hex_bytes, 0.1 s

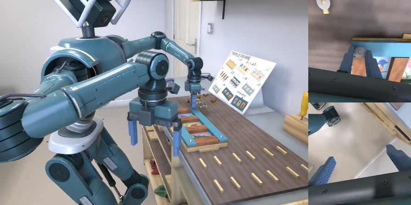R -8 321 518, 0 100 0, 89 0 -45, 110. L 189 446 1102, 0 100 0, 0 0 -100, 25. Base. Camera 515, -1 36 93, 100 2 0

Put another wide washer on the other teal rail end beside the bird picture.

8008008008008008000007FF7FE814800800800D18800800800
